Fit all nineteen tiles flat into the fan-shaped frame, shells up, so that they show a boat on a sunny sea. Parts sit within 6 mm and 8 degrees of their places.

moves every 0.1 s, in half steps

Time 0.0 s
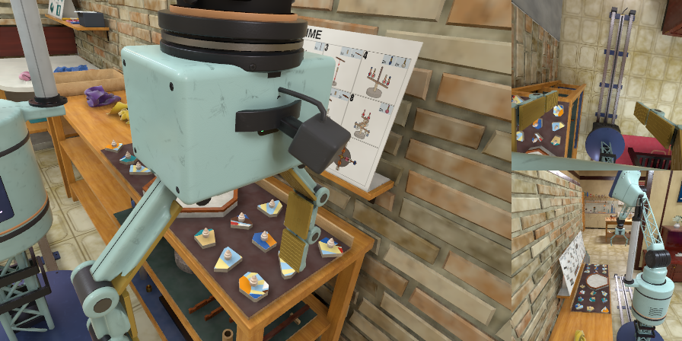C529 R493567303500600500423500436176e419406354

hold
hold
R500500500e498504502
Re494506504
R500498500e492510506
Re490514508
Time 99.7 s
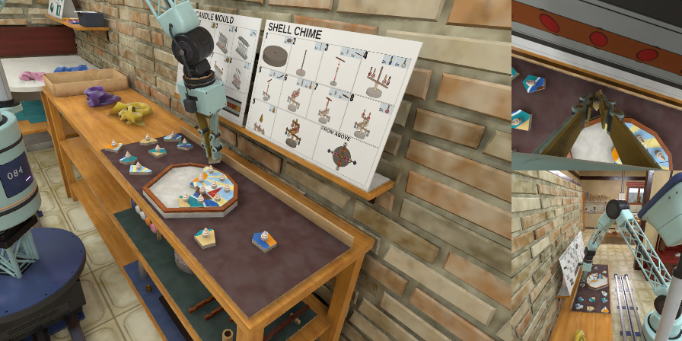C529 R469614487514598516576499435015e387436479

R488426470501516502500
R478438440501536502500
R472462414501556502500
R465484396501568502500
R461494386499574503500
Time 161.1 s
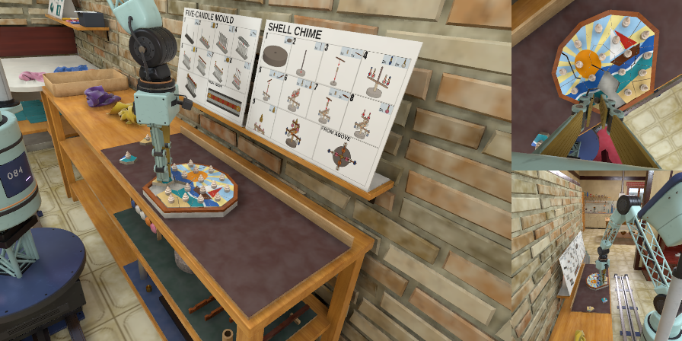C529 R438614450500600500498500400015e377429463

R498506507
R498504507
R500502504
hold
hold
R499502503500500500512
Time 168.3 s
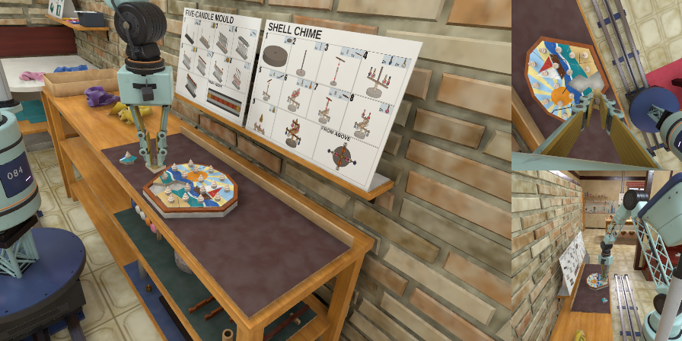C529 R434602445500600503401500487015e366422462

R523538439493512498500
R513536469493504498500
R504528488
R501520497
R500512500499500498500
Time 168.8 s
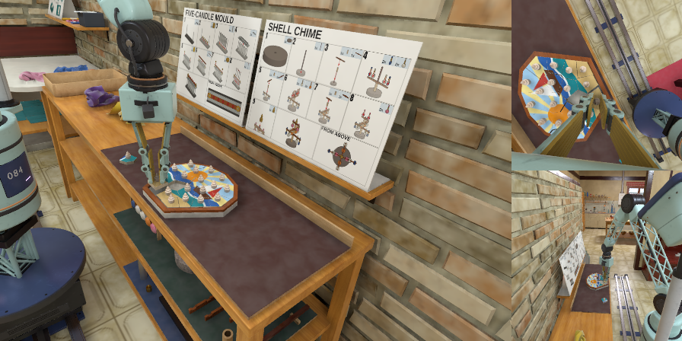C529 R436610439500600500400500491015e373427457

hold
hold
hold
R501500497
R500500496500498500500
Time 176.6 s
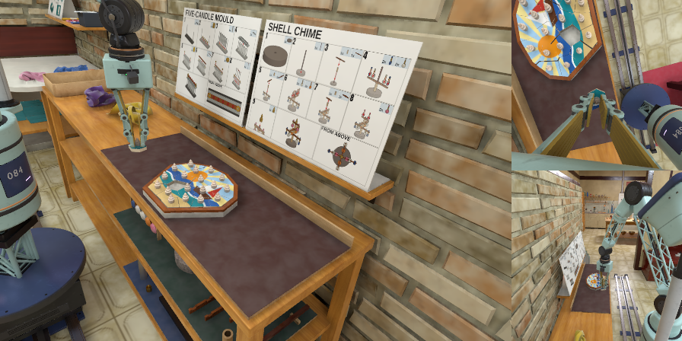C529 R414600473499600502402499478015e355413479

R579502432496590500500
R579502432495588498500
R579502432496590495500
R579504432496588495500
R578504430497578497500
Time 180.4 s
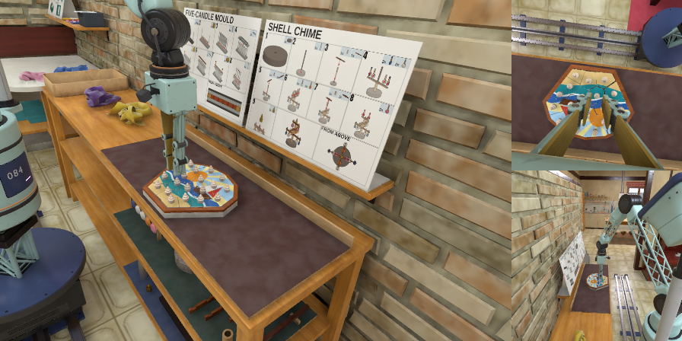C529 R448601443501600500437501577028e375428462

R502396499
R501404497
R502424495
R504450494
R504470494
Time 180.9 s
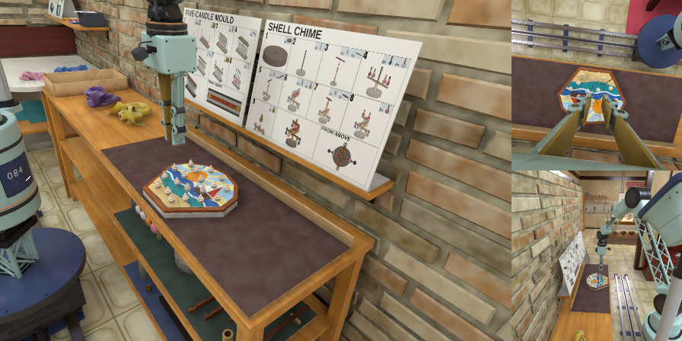C529 R449580442501600500437501577028e362419464

R506490493
R505498491
hold
hold
hold
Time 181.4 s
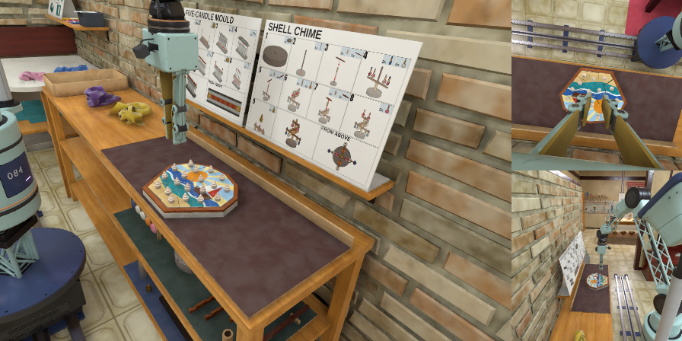C529 R450579441500600500437500577028e362419464

hold
hold
hold
hold
hold
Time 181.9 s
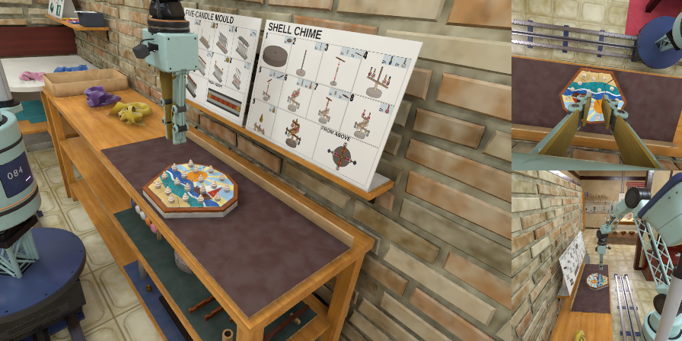C529 R450579441500600500437500577028e362419464

done
